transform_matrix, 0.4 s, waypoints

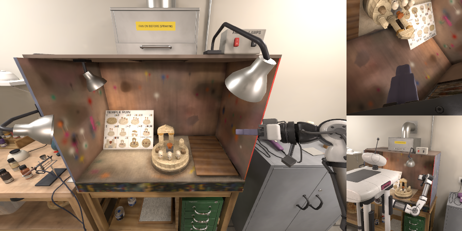R 655 -260 1214, 64 67 -37, -56 74 38, 0. Base. Head 0 23. Camera 262 0 1451, 92 0 -39, 0 -100 0
matrix: -0.523 -0.558 0.644 0.655 0.038 0.740 0.672 -0.260 -0.851 0.376 -0.366 1.214; gripper: 0.000
base: 0.000 0.000 0.000
head: 0.001 0.401

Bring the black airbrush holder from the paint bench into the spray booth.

matrix: -0.427 -0.724 0.542 0.677 -0.466 0.690 0.554 -0.245 -0.775 -0.016 -0.632 1.119
